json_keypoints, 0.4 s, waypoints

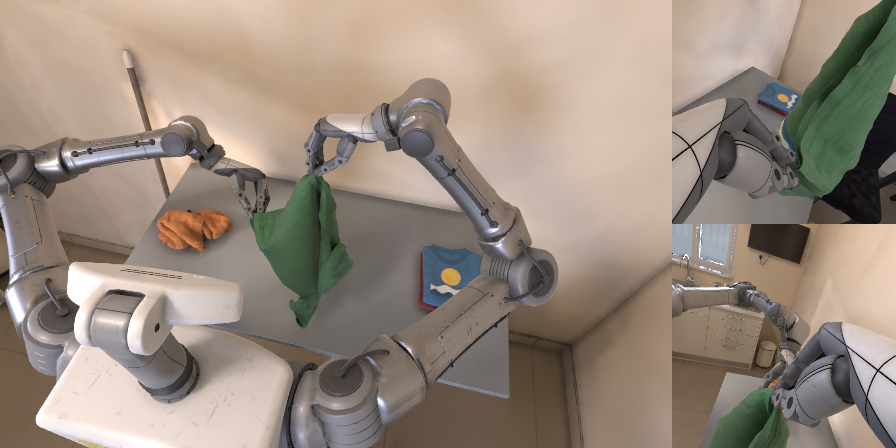R 472 -97 548, -25 35 -90, 31 91 27, 0, tips 19 50 131, 19 62 136, 6 58 135, -11 55 132. L 484 62 359, -66 -36 -66, -62 76 20, 0, tips 17 -44 135, 26 -57 136, 7 -54 135, -11 -51 132. Base. Camera -73 -248 1104, 60 13 -79, 22 -98 1
{"right": {"points": [502.1, -139.5, 656.1, 469.2, -106.4, 545.1, 475.3, -88.1, 550.5], "thumb": [18.6, 49.7, 131.4], "index": [18.7, 62.3, 135.6], "middle": [5.8, 58.4, 134.8], "ring": [-11.2, 54.8, 131.5]}, "left": {"points": [562.5, 104.8, 438.5, 477.4, 69.3, 361.1, 489.7, 54.0, 357.1], "thumb": [17.3, -43.6, 135.3], "index": [26.0, -56.5, 136.5], "middle": [7.5, -53.6, 135.1], "ring": [-11.2, -51.4, 131.6]}, "base": [0.0, 0.0, 0.000]}

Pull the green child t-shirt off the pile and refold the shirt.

{"right": {"points": [487.3, -163.2, 642.8, 450.2, -138.4, 531.0, 463.5, -123.5, 531.6], "thumb": [21.6, 75.5, 117.5], "index": [21.4, 39.7, 126.3], "middle": [6.1, 50.2, 130.3], "ring": [-11.2, 55.2, 131.5]}, "left": {"points": [529.3, 127.3, 504.9, 456.8, 94.4, 414.5, 472.3, 83.4, 408.3], "thumb": [22.2, -83.4, 114.4], "index": [19.0, -31.8, 124.4], "middle": [5.4, -43.1, 129.8], "ring": [-11.2, -52.1, 131.5]}}
